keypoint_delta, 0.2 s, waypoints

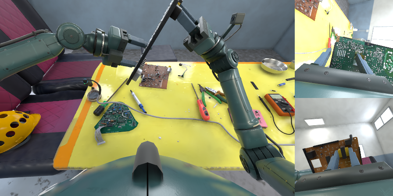R 73 95 391, -76 -62 19, 23 0 97, 30. L -18 239 408, 86 42 27, 46 -88 -11, 76. Base. Head 0 48. Camera 1163, 0 74 67, 100 0 0

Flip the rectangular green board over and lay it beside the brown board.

R499500500509498528495498471 L500500500500500499500500499 B500500500
